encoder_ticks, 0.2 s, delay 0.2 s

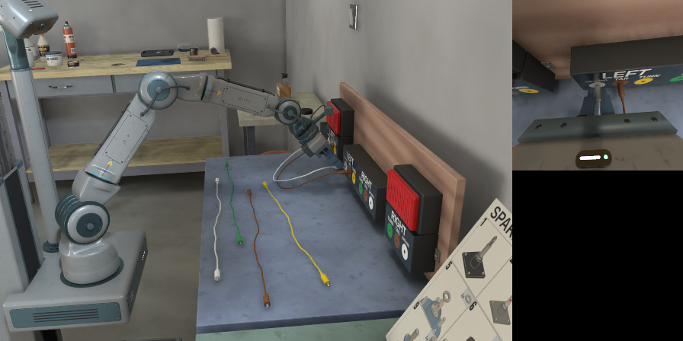R joints -32 34 -25 79 8 29 9, 761 157 76, 67 1 -74, 1 -100 0, 11. Torso joints 279. Base. Camera 456 -1149 589, 5 93 -37, 100 -6 -4
1688,2436,1762,2945,2143,2374,2154,11,279,0,0,2048

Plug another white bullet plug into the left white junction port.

1695,2453,1764,2925,2146,2360,2153,0,279,0,0,2048
